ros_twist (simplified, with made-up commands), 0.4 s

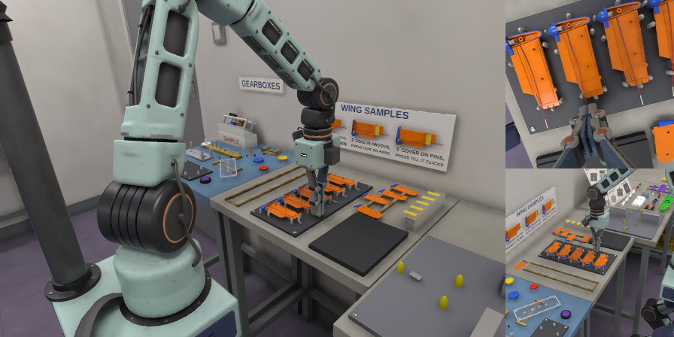R 439 5 24, 0 -1 -100, 100 -1 0, 0. Base. Camera -116 -423 423, 59 71 -38, 75 -66 -7

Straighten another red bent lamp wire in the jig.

twist: {linear: {x: 0.000, y: 0.000, z: 0.000}, angular: {x: 0.02, y: 0.01, z: 0.00}}
gripper: {position: 0.030}
cmd_vel: {linear: {x: 0.000, y: 0.000}, angular: {z: 0.000}}
